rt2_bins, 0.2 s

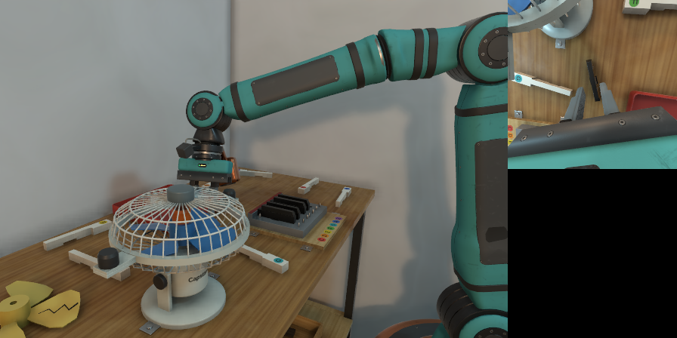R 669 175 74, -5 29 -96, 99 14 -1, 28. Camera 344 803 373, 30 -91 -27, -95 -32 2

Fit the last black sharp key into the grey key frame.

0 128 128 123 128 128 128 190
